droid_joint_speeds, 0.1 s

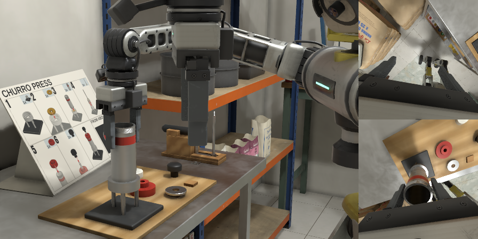R joints 107 28 -103 83 -75 87 -86, 504 -128 985, 1 1 -100, -66 -75 -2, 64. L joints -18 129 34 97 128 -95 26, 390 334 1134, 0 0 -100, 0 -100 0, 110. Torso joints 369. Base. Camera 440 917 1275, -6 -97 -23, -100 6 0

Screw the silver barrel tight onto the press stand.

[0.00, 0.00, 0.00, 0.00, 0.00, 0.00, 0.00, 0.42, 0.00, 0.00, 0.00, 0.00, 0.00, 0.00, 0.00, 0.00, 0.000, 0.000, 0.000, 0.00]
